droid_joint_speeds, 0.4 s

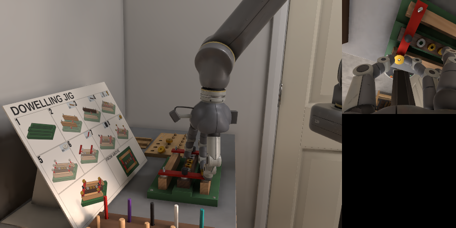R joints -37 29 -38 122 18 42 63, 514 20 943, 3 -2 -100, -9 -100 2, 18, tips 0 -21 175, 30 105 171, 0 20 178, -30 106 170. Torso joints 798. Base. Camera 743 672 1243, -20 -95 -23, -98 20 2

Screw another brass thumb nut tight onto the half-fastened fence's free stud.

[-0.30, 0.15, -0.37, 0.00, 0.33, 0.14, 1.16, 0.98, 0.000, -0.003, 0.003, 0.000, -0.012, 0.004, 0.000, 0.005, 0.005, 0.000, -0.019, 0.009, 0.000, 0.000, 0.000, 0.000]
